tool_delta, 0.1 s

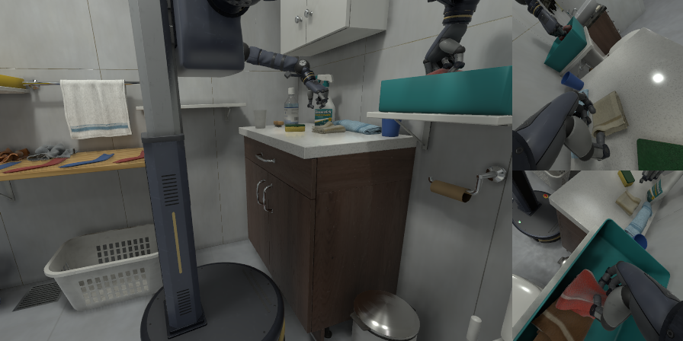R 510 -45 704, 16 87 -46, -28 49 83, 1, tips 17 35 106, 19 57 106, 6 45 63, -10 43 56, -22 42 51. L 279 39 1196, 10 99 5, -48 0 88, 24, tips 17 -20 106, 16 -75 108, 6 -43 74, -10 -40 66, -22 -39 59. Base. Camera 1000, -1 26 97, 100 3 0

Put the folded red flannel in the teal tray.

R500513503498501500499t502510494i501491496m500500500r500500500l501499501 L500500500500500500501t500500501i500500500m500500500r500500500l500500500
